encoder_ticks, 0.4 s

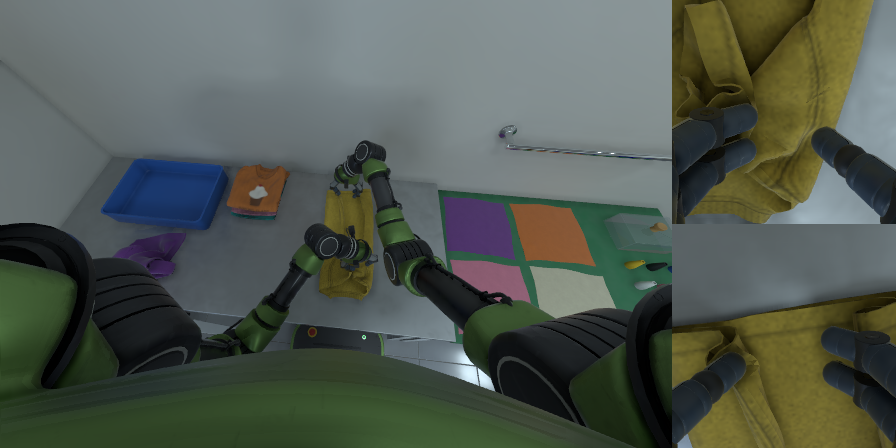R joints -17 31 69 36 -85 106, 637 12 30, 7 -3 -100, 3 -100 3, 45, tips 0 -32 145, 12 30 147, -12 31 147. L joints -33 -12 123 37 -75 132, 344 -51 47, 4 -19 -98, 11 -97 19, 32, tips 0 25 146, 12 -24 146, -12 -24 147. Torso joints 598. Base. Head 5 62. Camera 98 6 784, 46 4 -88, 9 -100 0
1852,2396,2834,2454,1080,3251,45,0,-32,145,12,30,147,-12,31,147,1670,1912,3448,2473,1189,3548,32,0,25,146,12,-24,146,-12,-24,147,598,0,0,2048,2106,2754

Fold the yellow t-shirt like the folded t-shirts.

1864,2394,2868,2444,1042,3260,46,0,-32,145,12,30,147,-12,31,146,1678,1909,3475,2492,1192,3552,33,0,25,146,12,-24,146,-12,-25,147,598,0,0,2048,2106,2754
